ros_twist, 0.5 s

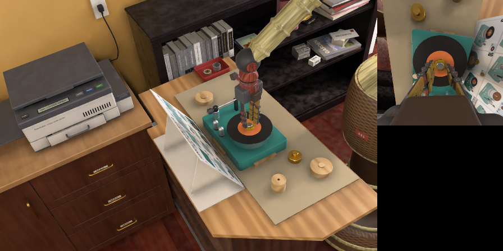R 595 -231 144, 1 0 -100, 100 3 1, 32. Camera 1277 582 1207, -33 -63 -71, -81 57 -13

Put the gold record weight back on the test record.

twist: {linear: {x: -0.039, y: 0.084, z: 0.023}, angular: {x: 0.00, y: 0.00, z: 0.00}}
gripper: {position: 0.036}
